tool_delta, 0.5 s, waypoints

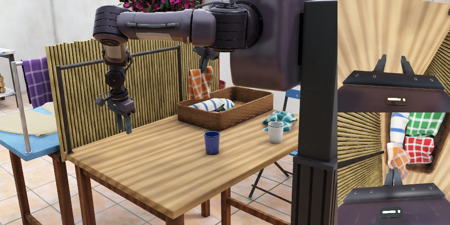R 132 334 1716, -24 94 25, 74 34 -58, 3. L -190 471 1354, 4 99 16, -67 -9 73, 42. Camera 583, -2 29 96, 100 5 0

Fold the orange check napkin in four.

R534510532507502517497 L500500500
